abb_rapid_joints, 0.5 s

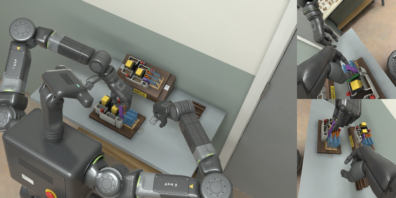R joints 141 70 -119 124 112 -55 -8, 411 -209 129, 0 0 -100, 54 84 0, 10, tips 15 29 124, 15 64 125, 7 44 74, -10 40 66, -21 39 60. L joints 129 26 -105 112 122 -44 -13, 381 -47 142, 1 0 -100, -1 100 0, 12, tips 15 -27 124, 15 -66 125, 6 -44 67, -10 -41 59, -22 -40 53. Torso joints 184. Base. Camera -345 -509 1277, 57 27 -78, 50 -86 7
T_ROB_R: MoveAbsJ [140.6,70.0,-119.0,123.9,111.6,-54.7,-8.2], vmax, fine, tool0;
T_ROB_R: g_MoveTo 9.5;
T_ROB_R: Set_thumb [14.8,29.4,123.9];
T_ROB_R: Set_index [15.2,64.4,125.3];
T_ROB_R: Set_middle [6.6,43.5,73.5];
T_ROB_R: Set_ring [-9.7,40.5,66.1];
T_ROB_R: Set_little [-21.5,39.2,59.5];
T_ROB_L: MoveAbsJ [129.2,26.2,-104.7,111.8,122.2,-43.6,-13.3], vmax, fine, tool0;
T_ROB_L: g_MoveTo 12.5;
T_ROB_L: Set_thumb [14.9,-27.2,124.0];
T_ROB_L: Set_index [15.1,-65.7,125.1];
T_ROB_L: Set_middle [6.5,-43.6,67.2];
T_ROB_L: Set_ring [-9.8,-41.1,59.0];
T_ROB_L: Set_little [-21.9,-40.4,53.4];
Set_torso [183.9];
Set_base [0.0,0.0,0.0];

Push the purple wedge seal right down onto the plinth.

T_ROB_R: g_MoveTo 9.2;
T_ROB_R: Set_thumb [14.9,29.2,124.0];
T_ROB_R: Set_index [14.8,63.8,125.2];
T_ROB_R: Set_middle [6.6,43.5,72.8];
T_ROB_R: Set_ring [-9.7,40.5,65.5];
T_ROB_R: Set_little [-20.9,39.2,59.0];
T_ROB_L: MoveAbsJ [130.8,26.4,-103.7,110.7,124.9,-45.5,-14.4], vmax, fine, tool0;
T_ROB_L: g_MoveTo 13.1;
T_ROB_L: Set_thumb [15.0,-26.6,124.0];
T_ROB_L: Set_index [15.3,-66.8,125.0];
T_ROB_L: Set_middle [6.5,-43.7,71.4];
T_ROB_L: Set_ring [-9.7,-40.5,65.5];
T_ROB_L: Set_little [-21.5,-39.8,58.4];
